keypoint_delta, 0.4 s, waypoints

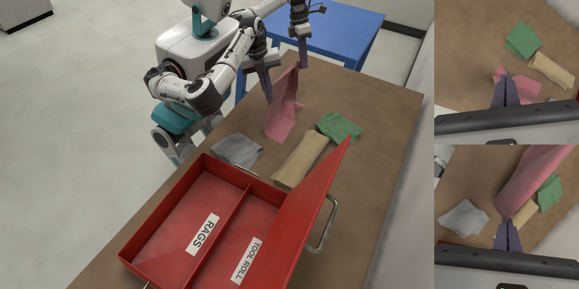R 194 701 826, 34 93 -18, 94 -35 -5, 2. L 356 700 1020, 25 93 -28, 0 -29 -96, 2. Base. Camera 904, 0 76 65, 100 -1 0

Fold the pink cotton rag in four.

R482525518481505512473512513 L479526516482510513481508522 B500500500
